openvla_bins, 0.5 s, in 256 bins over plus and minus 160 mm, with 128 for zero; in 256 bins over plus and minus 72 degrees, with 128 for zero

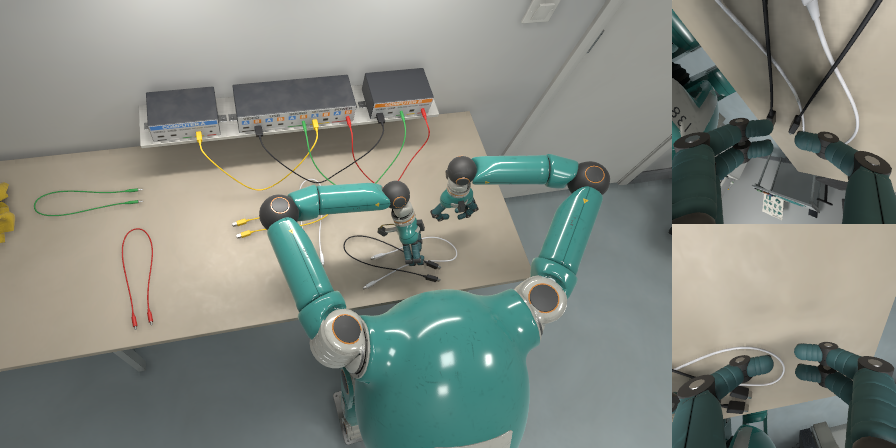R 338 -21 1474, 10 48 87, 97 -24 2, 20, tips 0 -19 129, 12 18 130, -12 18 130. L 233 89 1426, 35 69 63, 19 -71 68, 20, tips 0 19 129, 12 -18 131, -12 -18 131. Base. Camera 1347, 10 -45 -89

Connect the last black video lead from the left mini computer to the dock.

151 122 119 112 110 70 40 128 128 128 128 128 128 128 128 128 161 137 128 128 125 132 40 128 128 128 128 128 128 128 128 128 128 128 128
